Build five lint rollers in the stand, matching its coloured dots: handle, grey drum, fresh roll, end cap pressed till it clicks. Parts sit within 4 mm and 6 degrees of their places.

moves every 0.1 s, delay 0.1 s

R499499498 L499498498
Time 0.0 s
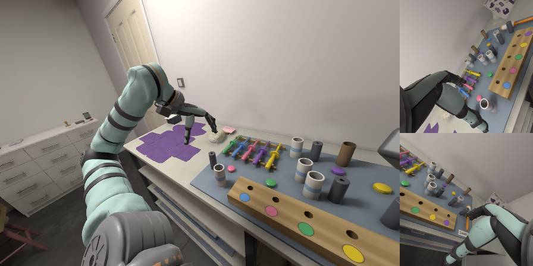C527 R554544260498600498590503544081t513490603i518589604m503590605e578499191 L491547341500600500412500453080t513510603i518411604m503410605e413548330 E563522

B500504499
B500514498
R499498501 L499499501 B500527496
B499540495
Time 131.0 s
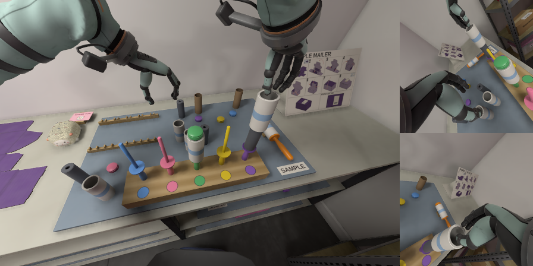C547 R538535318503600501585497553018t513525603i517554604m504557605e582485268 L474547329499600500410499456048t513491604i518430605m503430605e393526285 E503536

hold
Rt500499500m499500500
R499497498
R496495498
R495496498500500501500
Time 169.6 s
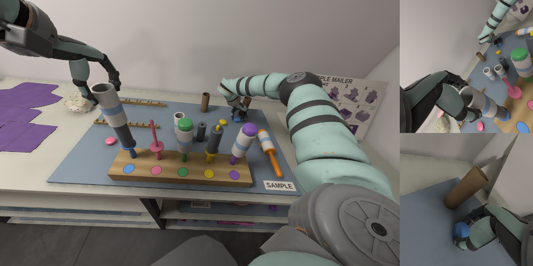C546 R560612390500600500600500499033t512517604i518563605m504563605e568536330 L452541317502600502473503404047t513492604i518432605m503432605e393515242 E471537

L500490498
L500488498501500501500t500499500
L500487498501500502500t500496500i499503500m500503500
L500487498t500494500i499509500m500505500
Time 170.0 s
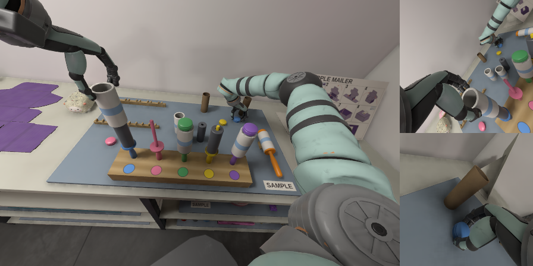C546 R560612390500600500600500498033t512517604i518563605m504563605e568536329 L452538317501600503473503404047t513491604i518431605m503431605e394514242 E471537

L500489497i500505500
L500493497t500496500i500505500m500505500
Lt500496500i500504500m500505500
Lt500496500
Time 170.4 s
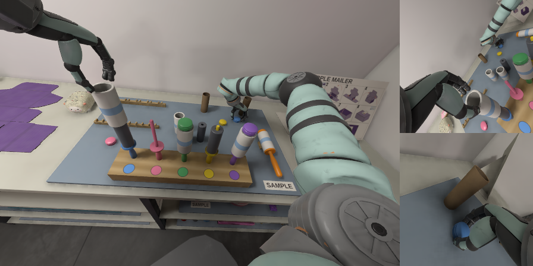C546 R560612390500600500600500498033t512517604i518563605m504563605e567536330 L452534316501600503473503404035t513485604i518438606m503437605e395511241 E471537

Lt500496500
Li500503500
Lt501489498i500509498m500504499
Lt500498500i500502500m500501500
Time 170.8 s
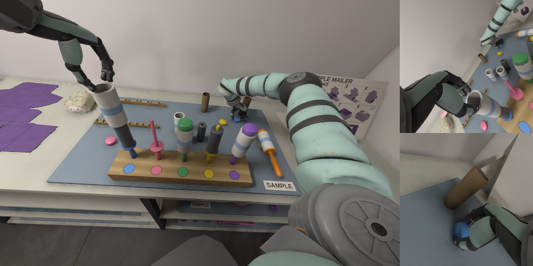C546 R560612390500600500600500499033t512517604i518563605m504563605e568536330 L452534316501600503473503404027t513481604i518442605m503440605e395511241 E471537

Lt499501500i500497500
Lt499504501
Rt501504500 Li500497500
L499500498m500499500
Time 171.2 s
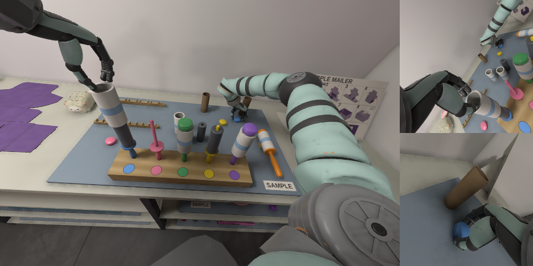C546 R560612390500600500600500498033t512517604i518563605m504563605e568536330 L452534316501600503473503404026t513480604i518441605m503442605e395511241 E471537

L499502498
L500503499
L500503499
L500503499
